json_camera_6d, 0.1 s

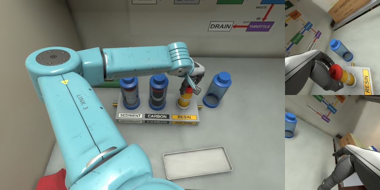R 523 119 406, 2 58 82, 53 -70 48, 96, tips 15 -12 123, 21 106 124, 4 106 125. L 175 -33 634, -1 55 83, -74 55 -38, 59, tips 16 -10 124, 21 -83 125, 4 -83 125. Base. Camera 671, -2 -58 -82
{"right": {"position": [0.523, 0.119, 0.406], "rotation": [-0.847, -0.422, 0.324, 0.532, -0.698, 0.479], "gripper": 0.096, "thumb": [0.015, -0.012, 0.123], "index": [0.021, 0.106, 0.124], "middle": [0.004, 0.106, 0.125]}, "left": {"position": [0.175, -0.033, 0.634], "rotation": [0.669, 0.622, -0.407, -0.743, 0.554, -0.375], "gripper": 0.059, "thumb": [0.016, -0.010, 0.124], "index": [0.021, -0.083, 0.125], "middle": [0.004, -0.083, 0.125]}, "base": [0.000, 0.000, 0.000]}

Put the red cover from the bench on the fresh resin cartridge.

{"right": {"position": [0.523, 0.119, 0.406], "rotation": [-0.847, -0.422, 0.324, 0.532, -0.698, 0.479], "gripper": 0.096, "thumb": [0.015, -0.012, 0.123], "index": [0.021, 0.106, 0.124], "middle": [0.004, 0.106, 0.125]}, "left": {"position": [0.175, -0.033, 0.634], "rotation": [0.669, 0.622, -0.407, -0.743, 0.554, -0.375], "gripper": 0.063, "thumb": [0.015, -0.007, 0.124], "index": [0.021, -0.086, 0.125], "middle": [0.004, -0.086, 0.125]}, "base": [0.000, 0.000, 0.000]}
